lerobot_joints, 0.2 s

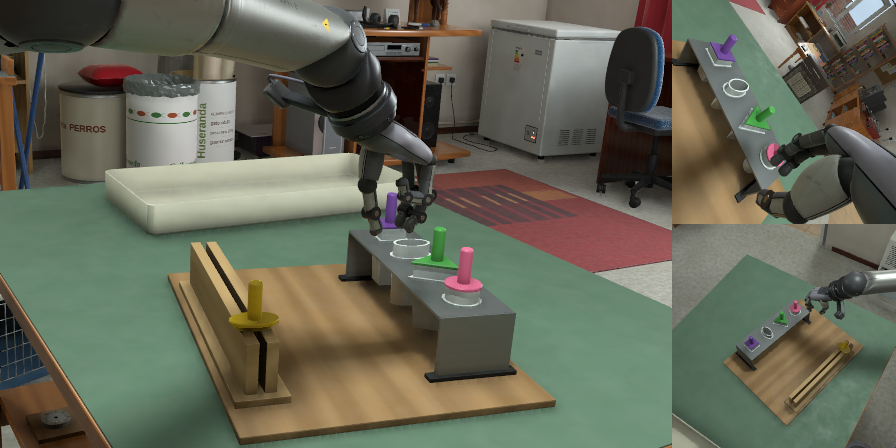R joints 118 55 57 103 -99 -46 35, 562 -173 174, 1 -2 -100, 96 29 1, 24, tips 12 21 104, 20 58 105, 5 58 105, -8 34 55. Torso joints 783. Base. Camera 223 -959 432, 32 90 -30, 95 -32 6
{"j1.pos": 117.7, "j2.pos": 55.4, "j3.pos": 57.2, "j4.pos": 102.5, "j5.pos": -99.2, "j6.pos": -45.6, "j7.pos": 35.3, "grip.pos": 30, "thumb_x.pos": 12.1, "thumb_y.pos": 20.8, "thumb_z.pos": 104.4, "index_x.pos": 20.3, "index_y.pos": 57.7, "index_z.pos": 105.5, "middle_x.pos": 5.2, "middle_y.pos": 57.5, "middle_z.pos": 105.3, "ring_x.pos": -8.3, "ring_y.pos": 33.7, "ring_z.pos": 55.0, "t1.pos": 783.4, "forward.pos": 0.0, "left.pos": 0.0, "turn_left.pos": 0.0}

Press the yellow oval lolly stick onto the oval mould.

{"j1.pos": 122.3, "j2.pos": 67.1, "j3.pos": 55.7, "j4.pos": 119.7, "j5.pos": -106.2, "j6.pos": -50.7, "j7.pos": 41.8, "grip.pos": 30, "thumb_x.pos": 12.2, "thumb_y.pos": 20.1, "thumb_z.pos": 104.4, "index_x.pos": 20.3, "index_y.pos": 57.8, "index_z.pos": 105.5, "middle_x.pos": 5.2, "middle_y.pos": 58.4, "middle_z.pos": 105.3, "ring_x.pos": -8.3, "ring_y.pos": 33.8, "ring_z.pos": 55.6, "t1.pos": 784.1, "forward.pos": 0.1, "left.pos": 0.1, "turn_left.pos": 0.0}
